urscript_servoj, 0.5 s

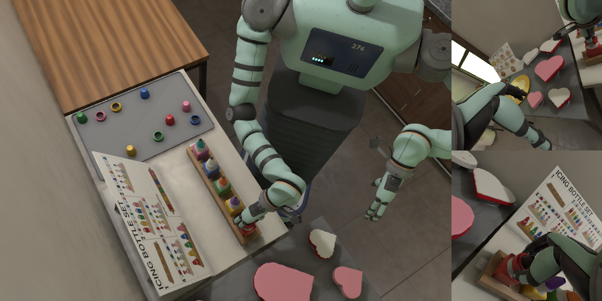R joints 39 2 -31 79 35 -134 135, 506 -86 111, 0 2 -100, 62 -78 -2, 30, tips 12 18 104, 17 61 105, 3 61 105. L joints 71 78 -80 143 68 -87 117, 374 211 245, 0 0 -100, -100 0 0, 81, tips 13 10 103, 18 -89 104, 3 -90 105. Torso joints 344. Base. Camera 800 -135 1137, -44 -8 -90, -31 95 7
servoj([0.6763, 0.0311, -0.5493, 1.3867, 0.6054, -2.3453, 2.3542]) # right
rq_move(161) # right
set_thumb([0.012, 0.018, 0.104]) # right
set_index([0.017, 0.061, 0.105]) # right
set_middle([0.003, 0.061, 0.105]) # right
servoj([1.2463, 1.3697, -1.3946, 2.4963, 1.1787, -1.5245, 2.0418]) # left
rq_move(0) # left
set_thumb([0.013, 0.010, 0.103]) # left
set_index([0.018, -0.089, 0.104]) # left
set_middle([0.003, -0.090, 0.105]) # left
set_torso([0.344])
set_base([0.000, 0.000, 0.0000])

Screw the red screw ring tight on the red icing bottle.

servoj([0.6814, -0.0217, -0.5116, 1.3327, 0.5701, -2.3987, 2.4264]) # right
rq_move(207) # right
set_thumb([0.015, 0.040, 0.098]) # right
set_index([0.017, 0.047, 0.101]) # right
set_middle([0.004, 0.053, 0.103]) # right
servoj([1.2457, 1.3713, -1.3941, 2.4971, 1.1777, -1.5223, 2.0408]) # left
set_base([0.000, 0.000, 0.0006])
